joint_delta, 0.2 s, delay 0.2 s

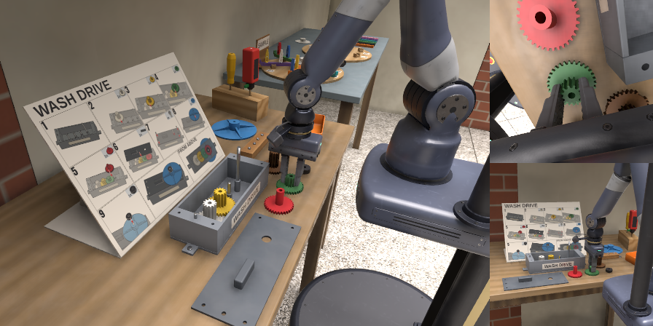R joints -28 32 119 0 29 -62, 327 144 26, 0 0 -100, 100 0 0, 22. Torso joints 496. Base. Camera 154 855 493, 33 -79 -51, -91 -41 4

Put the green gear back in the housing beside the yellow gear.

R500482498500520500478 B500500500
